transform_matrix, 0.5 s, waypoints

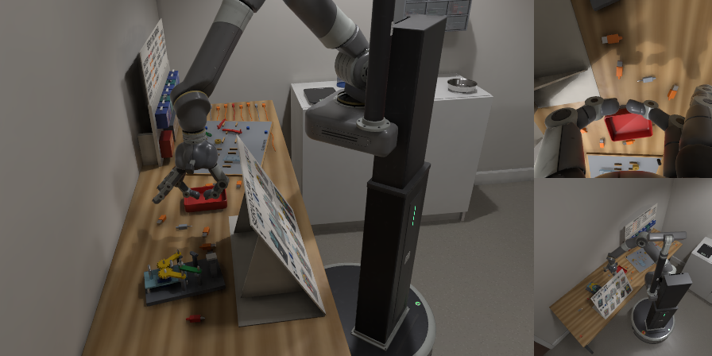R 287 487 958, -1 1 -100, 87 50 0, 10, tips 0 -18 158, 30 119 162, 0 15 160, -30 125 157. Base. Camera -486 1220 1611, 52 -70 -50, -81 -58 -4
matrix: -0.497 0.868 -0.007 0.287 0.868 0.497 0.014 0.487 0.016 0.001 -1.000 0.958; gripper: 0.010; thumb: 0.000 -0.018 0.158; index: 0.030 0.119 0.162; middle: 0.000 0.015 0.160; ring: -0.030 0.125 0.157
base: 0.000 0.000 0.000

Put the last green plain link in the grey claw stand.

matrix: 0.053 0.999 -0.007 0.413 0.999 -0.053 0.005 0.334 0.004 -0.008 -1.000 0.953; index: 0.030 0.124 0.156
